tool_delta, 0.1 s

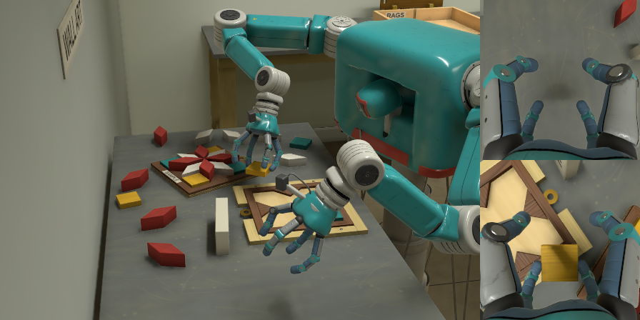R 27 666 1428, -22 86 -46, -37 36 86, 86, tips 0 -55 123, 55 0 123, 0 44 123, -45 0 123. L 61 621 961, -64 77 -3, -58 -46 67, 75, tips 0 45 123, 44 0 123, 0 -44 123, -44 0 123. Base. Camera 759, -1 42 91, 100 2 0

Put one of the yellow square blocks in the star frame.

R461476498506493485485t500500500i500500500m500495499r506500499 L499499501500500500501t500500500i500500500m500500500r500500500 B500500500
